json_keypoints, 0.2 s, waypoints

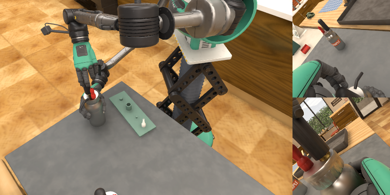R 459 201 92, -29 92 -26, 95 30 1, 48, tips 16 13 123, 21 76 125, 5 78 124, -12 82 121, -26 86 108. L 473 167 244, 1 0 -100, 11 -99 0, 23, tips 15 -27 125, 24 -65 126, 6 -65 125, -10 -40 66, -21 -39 59. Base. Camera 355 781 794, -12 -66 -74, -98 18 1
{"right": {"points": [493.4, 90.5, 122.9, 426.4, 190.9, 91.3, 491.6, 211.3, 91.8], "thumb": [15.5, 13.4, 123.2], "index": [21.3, 75.8, 124.7], "middle": [4.6, 77.6, 124.4], "ring": [-12.0, 82.0, 121.4], "little": [-26.4, 86.4, 108.2]}, "left": {"points": [472.0, 167.6, 363.6, 475.3, 146.0, 243.7, 470.8, 188.6, 243.5], "thumb": [15.0, -27.5, 124.6], "index": [24.4, -65.3, 125.9], "middle": [6.4, -65.4, 125.4], "ring": [-9.7, -40.2, 66.1], "little": [-21.5, -38.8, 59.3]}, "base": [0.0, 0.0, 0.000]}

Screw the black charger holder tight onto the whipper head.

{"right": {"points": [492.7, 90.0, 121.6, 433.2, 193.0, 90.0, 485.2, 208.7, 90.1], "thumb": [17.0, 54.4, 113.2], "index": [20.3, 53.6, 120.3], "middle": [4.6, 63.5, 119.8], "ring": [-12.2, 74.9, 120.4], "little": [-26.0, 84.0, 108.6]}, "left": {"points": [472.8, 167.9, 364.2, 475.2, 154.1, 244.3, 472.5, 180.9, 244.2], "thumb": [17.0, -46.1, 118.1], "index": [22.4, -56.6, 122.3], "middle": [5.9, -58.4, 121.8], "ring": [-9.7, -40.2, 64.1], "little": [-20.9, -39.5, 58.5]}, "base": [0.0, 0.1, -0.001]}
